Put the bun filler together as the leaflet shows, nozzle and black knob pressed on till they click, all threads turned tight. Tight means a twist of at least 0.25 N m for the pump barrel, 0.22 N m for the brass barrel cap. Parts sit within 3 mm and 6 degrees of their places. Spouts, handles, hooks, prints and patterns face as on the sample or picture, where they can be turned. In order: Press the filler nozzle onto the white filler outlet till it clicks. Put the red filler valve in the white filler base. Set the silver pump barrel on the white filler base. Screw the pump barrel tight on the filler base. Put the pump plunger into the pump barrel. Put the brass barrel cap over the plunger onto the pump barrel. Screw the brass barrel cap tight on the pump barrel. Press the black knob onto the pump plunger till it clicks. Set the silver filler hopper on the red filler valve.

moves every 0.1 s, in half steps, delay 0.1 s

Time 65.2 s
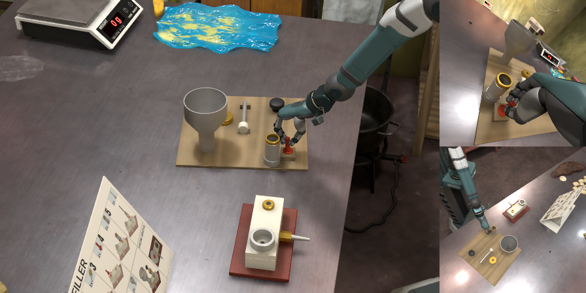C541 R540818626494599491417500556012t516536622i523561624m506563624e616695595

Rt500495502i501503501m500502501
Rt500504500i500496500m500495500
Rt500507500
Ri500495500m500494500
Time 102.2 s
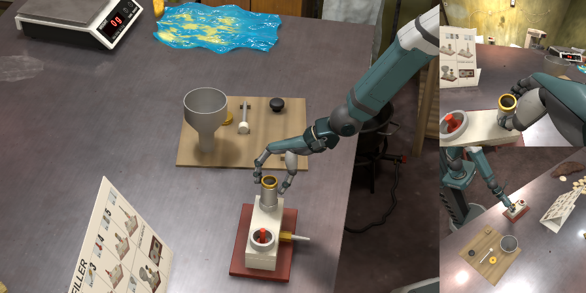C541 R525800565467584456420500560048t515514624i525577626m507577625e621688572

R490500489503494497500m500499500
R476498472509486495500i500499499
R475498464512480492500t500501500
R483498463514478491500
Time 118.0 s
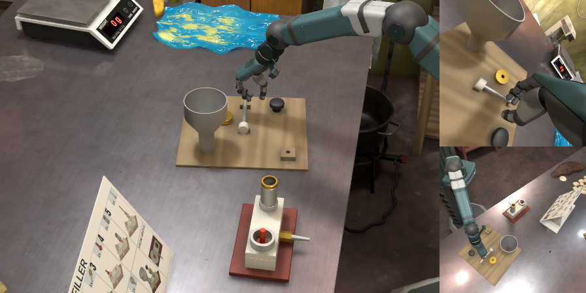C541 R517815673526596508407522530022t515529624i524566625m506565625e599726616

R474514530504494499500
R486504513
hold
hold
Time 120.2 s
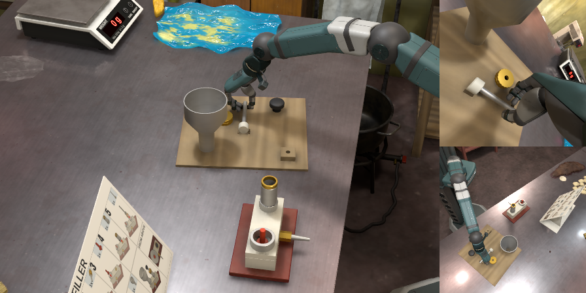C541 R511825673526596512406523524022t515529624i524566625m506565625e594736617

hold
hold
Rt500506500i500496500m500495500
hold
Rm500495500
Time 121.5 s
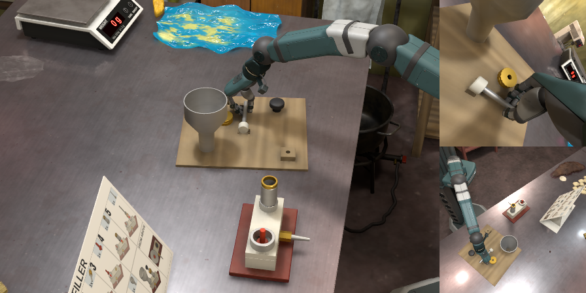C541 R511827672526596512406523524011t515532625i525556626m506561625e594737617

Rt502519494i498493496m499493497
Rt502518493i498491496m499492496
Rt502517494i498490496m499491497
hold
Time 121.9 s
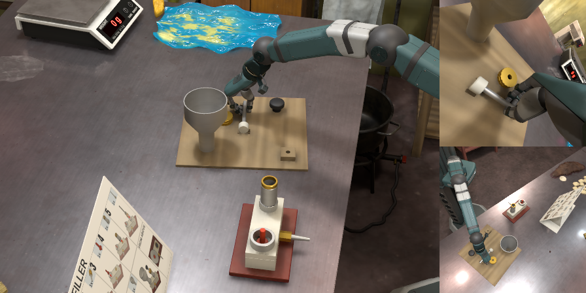C541 R511828672526596512406523524007t514536624i524555625m506560624e594737617

Rm500492497
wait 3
R500498500
hold
hold
R500488500
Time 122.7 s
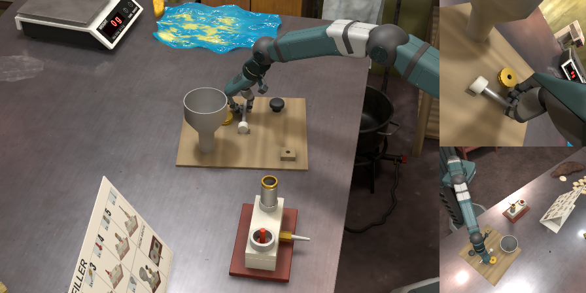C541 R511827672526596512406523524006t514536624i524555625m506559625e594737617

R500478500
R500474500
R499476498
R499484498
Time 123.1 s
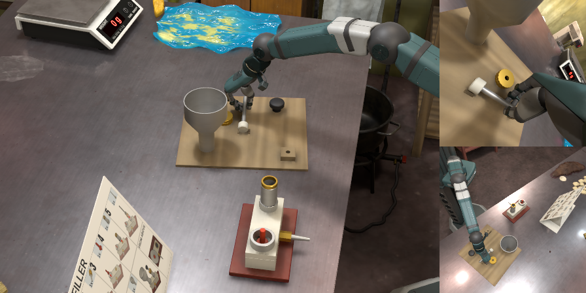C541 R511824672526596512406523524006t515536624i524556625m506559624e594736617

hold
Rt502509496
hold
hold
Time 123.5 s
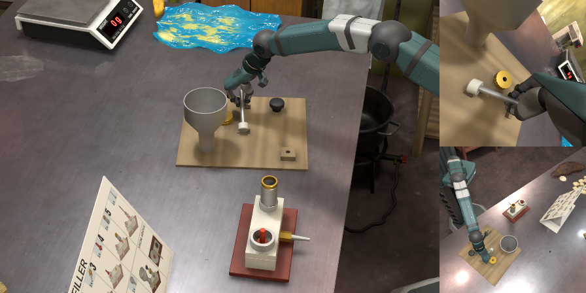C541 R511822672526596512406523524000t515545621i523552624m506554622e595735617

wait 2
R502500499
hold
R500500500t502509497
hold
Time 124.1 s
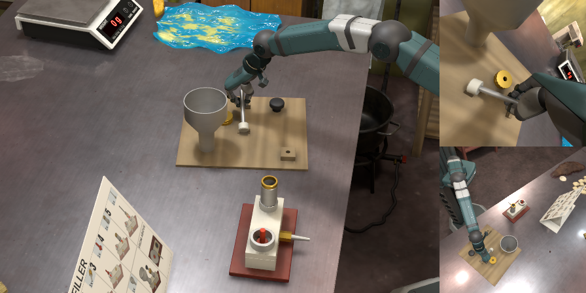C541 R511822672526596512406523524000t515545621i523552624m506554622e595735617

hold
R499506498500498500500i498493498m500497499
R501514497503496501500
R501518497503496503500t502509496
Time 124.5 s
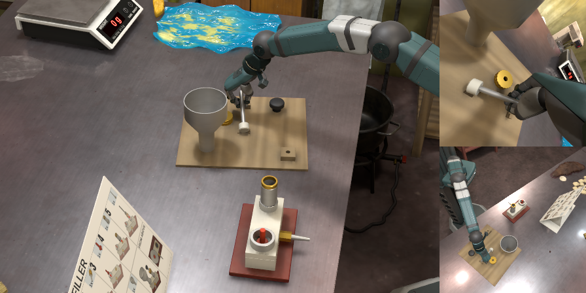C541 R511824672526596513405522523000t515545622i523552625m506553622e595735617

R499518498503496503500t502510496i498492497m500497499
R499518496503496503500
R499516498503496503500
R499506498
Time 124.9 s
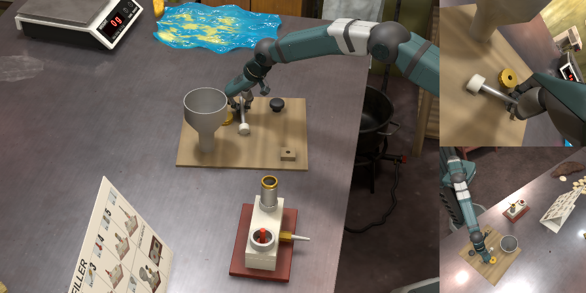C541 R511828672524596516404520522000t515545622i523552625m506553623e594735616

Rm499497499
R500500500
hold
Rm500497499
hold
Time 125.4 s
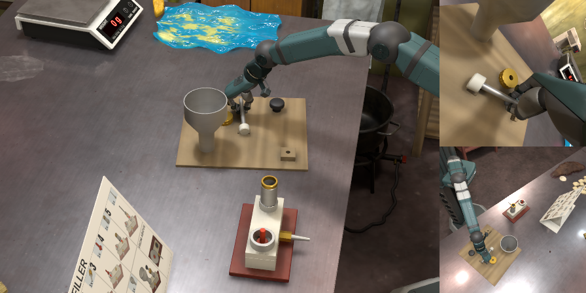C541 R511828672523596516404520521000t515545622i523551625m506553623e594735616

Rt501505498i499496499m500498499
Rt500501500i500499500m499500500
Rt500498500i500502500m500502500
Rt500496500i500505500m500505500
Rt500493501i501512501m500507501
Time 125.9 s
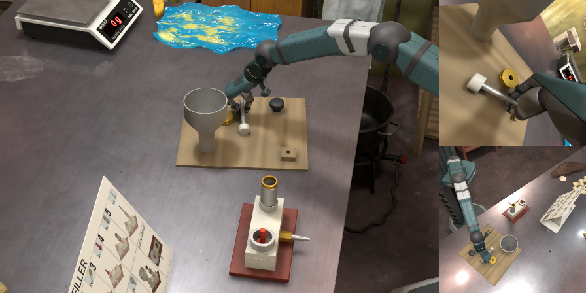C541 R511828672523596516404520521000t514543622i523552625m505554623e594735616

Rt501492501i501512500m501507501
Rt501492502i501512501m501506502
Rt501494501i501511500m501504501
Ri501509501
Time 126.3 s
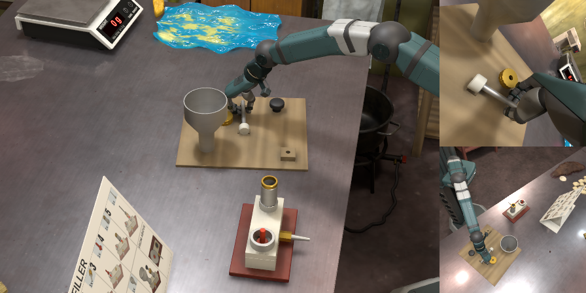C541 R511828672523596516404519521014t515533624i523562624m506563625e594735616

R502502499t500498500m500500501
Ri501505502m500499500
R499502498m500499500
Ri501503502
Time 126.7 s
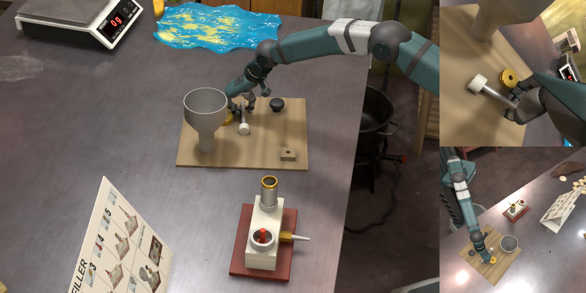C541 R511827672523596516404519521017t515532624i524565624m506563625e595734616

Ri501503502
R501502497501500502500t500499500
R503498490503500503500i501502502
R503498484502500506500
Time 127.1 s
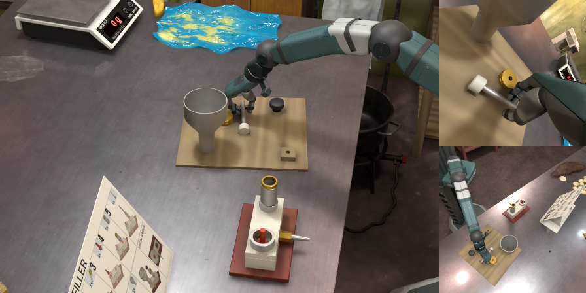C541 R511827671521596517404518521019t515531624i524566626m506563625e595733616

R501498478
R500498475i500499500
R499498473498500501500i500499499
R498500475i499497499
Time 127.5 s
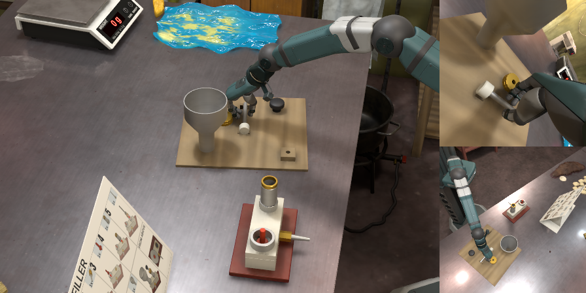C541 R511827666520597517404516521019t515531624i525566627m506563625e595729614

R499502479498500501500
R499502485i500498499
R499500492
hold
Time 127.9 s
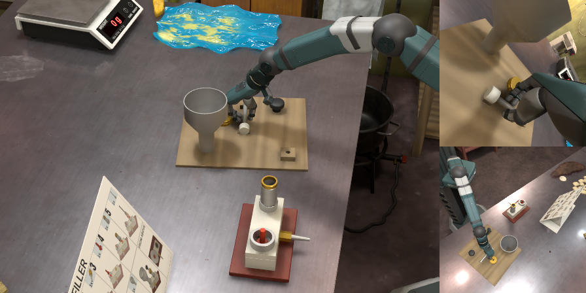C541 R511827663519597516404515521017t515531624i524563625m506562625e595727612

hold
hold
R500502500m500501500
hold
R500502500
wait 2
R500502500t500504500i500495500m500496500
hold
Rm500496500
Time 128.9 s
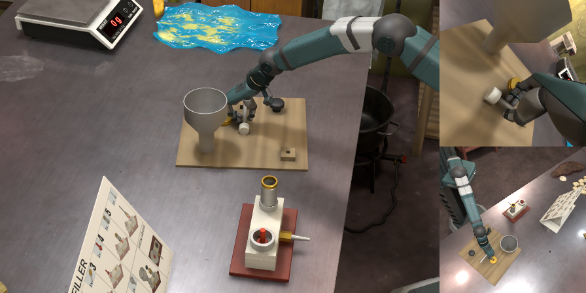C541 R511827662519597516404515521016t515531624i524562625m506562625e595727612

Rt500499500i499495500m500501500
R500500500i500495500
Ri500495500
Rt500503499i500499499m500498499
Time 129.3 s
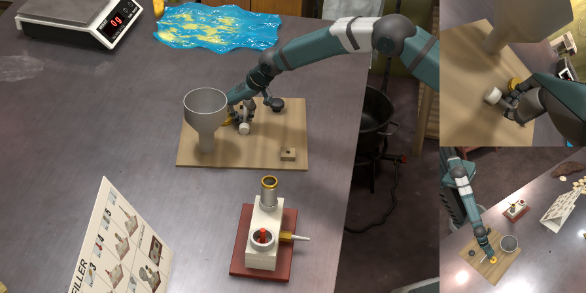C541 R511827662519597516404515521011t515532624i524556626m506561625e595728612

Rt501510498i498496498m500495499
Rt502517495i498493497m500492497
Rt502517495i498492497m499492497
Rt502517494i498491496
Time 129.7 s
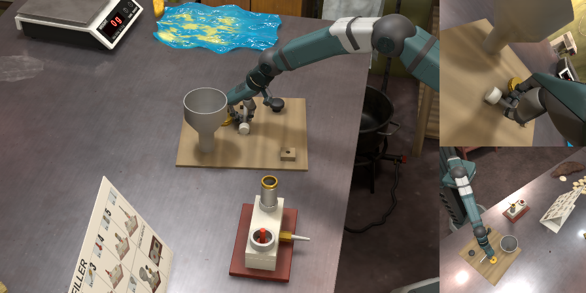C541 R511827662519597516404516521008t515534624i524555625m507559625e595728612

Ri498490496m499492496
hold
hold
hold
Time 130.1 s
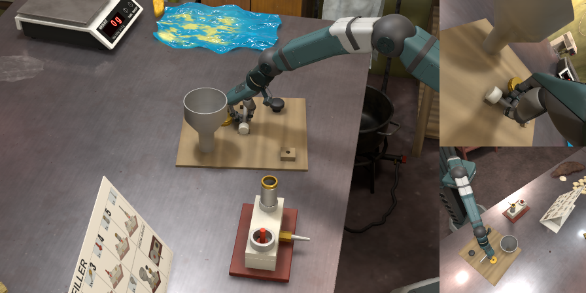C541 R511827662519597516404516521007t515535624i524555625m506558624e595728612

hold
R500498500
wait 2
R500488500
R500480500
R500478500
R500480500
R500486500
